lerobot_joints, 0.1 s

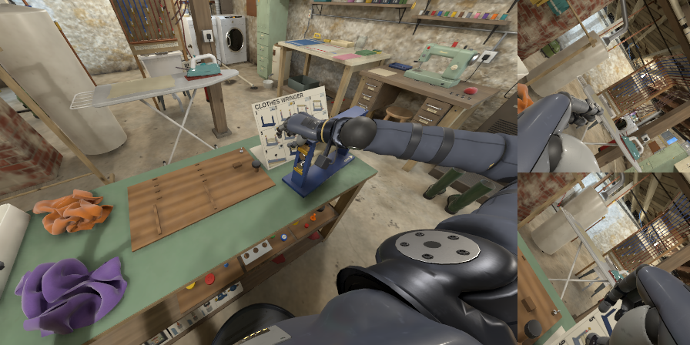R joints 42 95 -45 132 43 -25 36, 506 -316 255, 57 1 -82, 72 48 51, 15, tips 15 26 125, 15 68 125, 6 44 74, -10 40 66, -22 39 60. L joints -22 14 42 138 81 -37 56, 414 340 291, 67 -72 17, -73 -68 -3, 96, tips 15 12 123, 21 -106 124, 4 -106 125, -13 -107 122, -28 -104 102. Torso joints 650. Base. Head -26 46. Camera 122 -35 583, 63 -30 -72, -43 -90 0
{"right_j1.pos": 42.4, "right_j2.pos": 95.3, "right_j3.pos": -45.4, "right_j4.pos": 131.5, "right_j5.pos": 42.7, "right_j6.pos": -24.6, "right_j7.pos": 36.1, "right_grip.pos": 16, "right_thumb_x.pos": 15.4, "right_thumb_y.pos": 25.8, "right_thumb_z.pos": 124.8, "right_index_x.pos": 15.3, "right_index_y.pos": 68.2, "right_index_z.pos": 125.1, "right_middle_x.pos": 6.2, "right_middle_y.pos": 43.6, "right_middle_z.pos": 74.3, "right_ring_x.pos": -9.8, "right_ring_y.pos": 40.0, "right_ring_z.pos": 66.3, "right_little_x.pos": -21.6, "right_little_y.pos": 39.3, "right_little_z.pos": 59.6, "left_j1.pos": -22.0, "left_j2.pos": 13.9, "left_j3.pos": 42.1, "left_j4.pos": 138.5, "left_j5.pos": 80.8, "left_j6.pos": -37.0, "left_j7.pos": 55.9, "left_grip.pos": 100, "left_thumb_x.pos": 15.0, "left_thumb_y.pos": 12.0, "left_thumb_z.pos": 123.1, "left_index_x.pos": 21.1, "left_index_y.pos": -105.6, "left_index_z.pos": 124.2, "left_middle_x.pos": 4.0, "left_middle_y.pos": -106.2, "left_middle_z.pos": 125.3, "left_ring_x.pos": -12.5, "left_ring_y.pos": -106.9, "left_ring_z.pos": 121.5, "left_little_x.pos": -28.1, "left_little_y.pos": -104.4, "left_little_z.pos": 102.2, "t1.pos": 649.8, "forward.pos": 0.0, "left.pos": 0.0, "turn_left.pos": 0.0, "pan.pos": -25.8, "tilt.pos": 45.7}

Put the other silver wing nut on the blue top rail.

{"right_j1.pos": 40.3, "right_j2.pos": 84.8, "right_j3.pos": -48.5, "right_j4.pos": 128.3, "right_j5.pos": 27.1, "right_j6.pos": -25.2, "right_j7.pos": 35.9, "right_grip.pos": 16, "right_thumb_x.pos": 15.5, "right_thumb_y.pos": 25.6, "right_thumb_z.pos": 124.8, "right_index_x.pos": 15.5, "right_index_y.pos": 68.4, "right_index_z.pos": 125.4, "right_middle_x.pos": 6.2, "right_middle_y.pos": 43.6, "right_middle_z.pos": 74.2, "right_ring_x.pos": -9.9, "right_ring_y.pos": 40.0, "right_ring_z.pos": 65.7, "right_little_x.pos": -21.0, "right_little_y.pos": 39.2, "right_little_z.pos": 59.4, "left_j1.pos": -22.0, "left_j2.pos": 13.9, "left_j3.pos": 42.1, "left_j4.pos": 138.5, "left_j5.pos": 80.9, "left_j6.pos": -37.0, "left_j7.pos": 55.8, "left_grip.pos": 100, "left_thumb_x.pos": 15.0, "left_thumb_y.pos": 12.0, "left_thumb_z.pos": 123.1, "left_index_x.pos": 21.1, "left_index_y.pos": -105.6, "left_index_z.pos": 124.2, "left_middle_x.pos": 4.0, "left_middle_y.pos": -106.2, "left_middle_z.pos": 125.3, "left_ring_x.pos": -12.6, "left_ring_y.pos": -106.9, "left_ring_z.pos": 121.5, "left_little_x.pos": -28.1, "left_little_y.pos": -104.4, "left_little_z.pos": 102.2, "t1.pos": 649.8, "forward.pos": -0.2, "left.pos": 0.0, "turn_left.pos": 0.0, "pan.pos": -25.7, "tilt.pos": 45.7}
